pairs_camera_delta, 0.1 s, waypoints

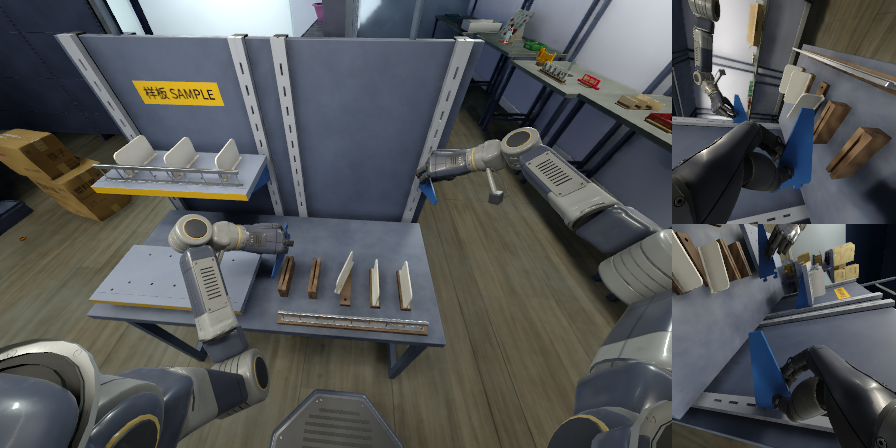R 278 -135 698, -4 10 99, -100 -8 -3, 12, tips 15 33 125, 24 59 126, 7 60 125, -10 43 56, -22 42 51. L -154 62 654, 13 11 99, -99 -3 14, 0, tips 15 -40 125, 24 -54 125, 6 -53 125, -10 -41 57, -22 -42 51. Base. Camera 683, 0 -67 -74

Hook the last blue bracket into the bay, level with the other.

R: position x=-2 y=+0 z=-34 grip=+24 thumb thumb_x=+0 thumb_y=-11 thumb_z=+0 index index_x=+0 index_y=+13 index_z=+0 middle middle_x=+0 middle_y=+13 middle_z=+0 ring ring_x=+0 ring_y=-1 ring_z=+6 little little_x=+1 little_y=-2 little_z=+3 | L: position x=+4 y=-71 z=-3 rotation rx=-0.1 ry=+0.2 rz=-0.2 thumb thumb_x=+1 thumb_y=-10 thumb_z=-4 index index_x=-1 index_y=+3 index_z=-1 middle middle_x=+0 middle_y=+6 middle_z=-3 ring ring_x=+1 ring_y=+0 ring_z=+0 little little_x=+0 little_y=+0 little_z=-1 | base forward=+0 left=-1 turn_left=+0.0
